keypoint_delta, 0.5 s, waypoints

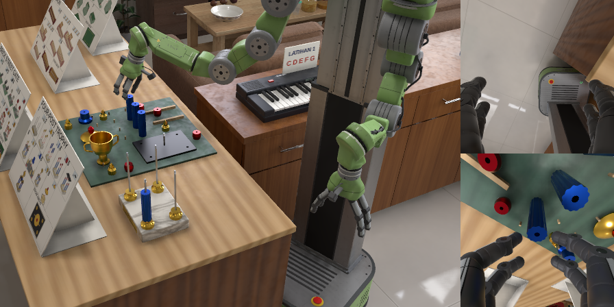R -345 1069 1890, -31 94 13, -37 0 -93, 36, tips 18 -26 146, 18 26 146, -18 26 146, -18 -26 146. L 345 1048 1196, 0 100 0, -78 0 63, 126, tips 18 74 147, 18 -74 147, -18 -74 147, -18 74 147. Base. Camera 1956, 2 58 82, 100 -4 0

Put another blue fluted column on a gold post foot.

R500523501498499494502499503t500501500i500500501m500500500r500501500 L501500500499500500499500500 B499500500
